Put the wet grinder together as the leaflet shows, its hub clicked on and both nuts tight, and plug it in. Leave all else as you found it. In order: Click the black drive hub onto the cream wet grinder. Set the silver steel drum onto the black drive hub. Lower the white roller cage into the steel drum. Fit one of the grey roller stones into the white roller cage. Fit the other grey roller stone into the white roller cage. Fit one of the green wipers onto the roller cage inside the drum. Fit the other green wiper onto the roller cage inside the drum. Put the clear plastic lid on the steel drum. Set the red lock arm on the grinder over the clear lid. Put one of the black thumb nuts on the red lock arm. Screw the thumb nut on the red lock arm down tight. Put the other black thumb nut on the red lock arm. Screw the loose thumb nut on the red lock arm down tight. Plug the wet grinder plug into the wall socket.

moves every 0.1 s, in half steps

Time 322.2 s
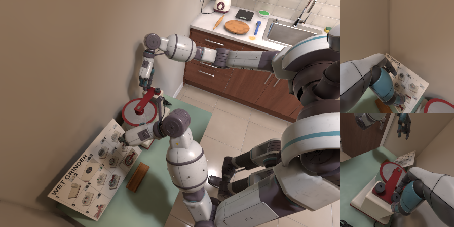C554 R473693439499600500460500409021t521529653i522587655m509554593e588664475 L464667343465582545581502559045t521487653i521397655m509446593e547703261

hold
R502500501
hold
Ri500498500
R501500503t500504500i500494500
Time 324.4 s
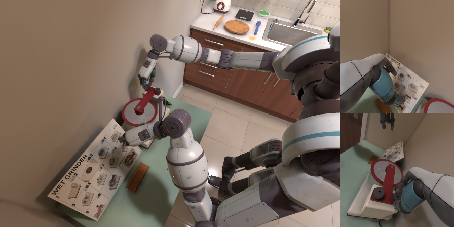C554 R474693439500600499431500427010t516537652i525580655m509554581e596668477 L465667343465582546581502559045t521487653i521397655m509446593e547703261

R499500504502538501500t512534487m500501498
R499500504502530501500
R498500506499522502500t516534487i505464485m500502499
R498498506499516502500
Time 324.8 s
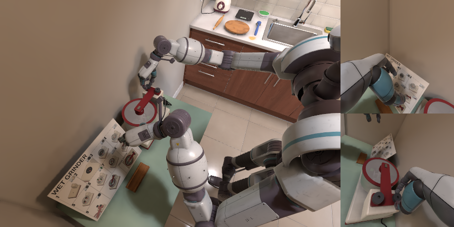C554 R474693439500600499418500443010t512537652i525579655m509555579e600670478 L465667343465582546581502559045t521487653i521397655m509446593e547703261

R497498508502516501500t518535487i504466486
R499500502500498500500
Rt519536486
hold
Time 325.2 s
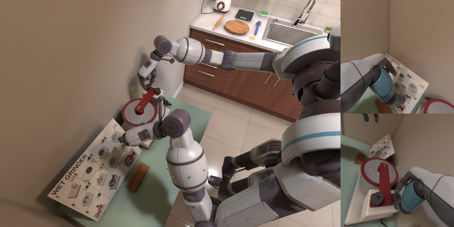C554 R474693440500600499417499444010t515536652i528579655m509556579e600670478 L465667343465582545581502559045t521487653i521397655m509446593e546703261

Rt517536486i502465484
hold
R503500499500506500500
R501500503503520499500t518536486i503465485
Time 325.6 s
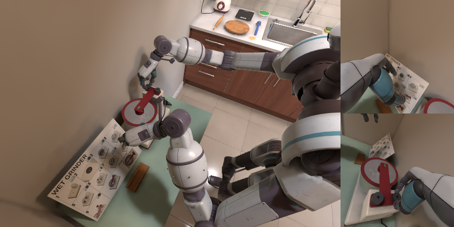C554 R474693440500600499417499444010t516536652i527579655m509556579e600670478 L465667343465582545581502559045t521487653i521397655m509446593e547703261

R502498505504532499500
R502498505503538499500t520536486
R502498505502542501500
R502498505502542501500i505466486
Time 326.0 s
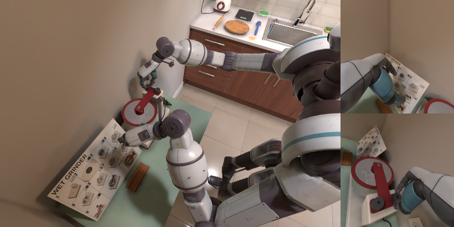C554 R474693439500600500407500462011t516536652i524579655m509556579e602672477 L465667343465582545581502559045t521487653i521397655m509446593e547703261

R502498505502538501500
R502498505502524501500t521536485
hold
hold
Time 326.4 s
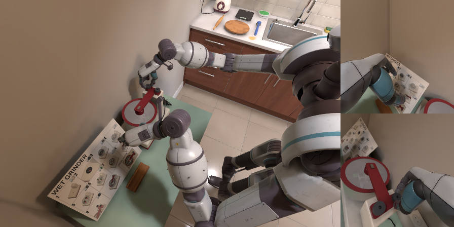C554 R474693439500600500402500480011t516536652i525579655m509556579e603673477 L465667343465582545581502559045t521487653i521397655m509446593e547703261

R502500501500500500500t522537485
hold
Rt523537485
hold
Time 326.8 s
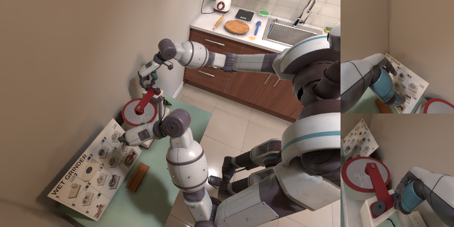C554 R474693439499600500402499478011t516536652i525579655m509556579e603673477 L465667343465582545581502559045t521487653i521397655m509446593e547703261

R500500500500500500500
hold
hold
hold
